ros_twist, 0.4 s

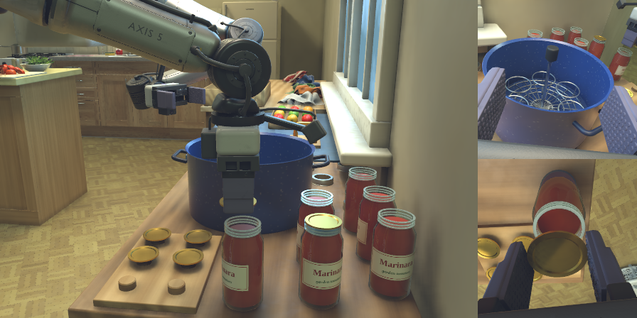R 462 -516 164, 0 0 -100, 13 -99 0, 50. L 274 -55 230, 82 -57 0, -57 -82 0, 86. Base. Camera 535 -1065 378, -13 95 -28, 99 13 0

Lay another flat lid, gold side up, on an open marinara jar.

right_twist: {linear: {x: 0.008, y: 0.001, z: 0.002}, angular: {x: 0.00, y: 0.00, z: 0.00}}
right_gripper: {position: 0.045}
left_twist: {linear: {x: 0.000, y: 0.000, z: 0.000}, angular: {x: 0.00, y: 0.00, z: 0.00}}
left_gripper: {position: 0.086}
cmd_vel: {linear: {x: 0.000, y: 0.000}, angular: {z: 0.000}}
